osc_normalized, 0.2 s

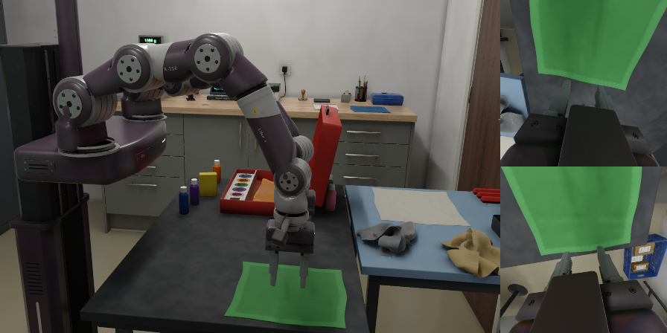R 513 -276 87, 0 0 -100, 100 -2 0, 50. L 519 -82 89, 1 0 -100, -100 1 -1, 49. Base. Camera 529 -1172 586, -11 96 -28, 99 11 1

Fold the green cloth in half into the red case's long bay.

[-0.004, -0.005, -0.059, 0.000, 0.000, 0.000, -0.06, -0.001, -0.004, -0.061, 0.000, 0.000, 0.000, -0.03, 0.000, 0.000, 0.000]
